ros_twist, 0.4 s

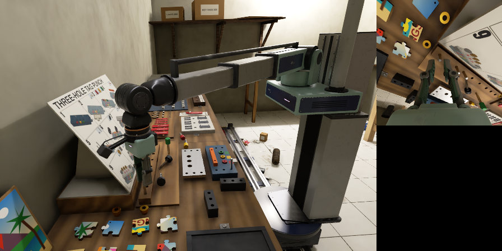R 758 567 85, 0 0 -100, 65 -76 0, 20. Base. Camera 648 1079 443, -3 -93 -37, -100 5 -3

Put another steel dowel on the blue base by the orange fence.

twist: {linear: {x: 0.000, y: -0.001, z: -0.001}, angular: {x: 0.00, y: 0.00, z: 0.00}}
gripper: {position: 0.020}
cmd_vel: {linear: {x: 0.000, y: 0.000}, angular: {z: 0.000}}
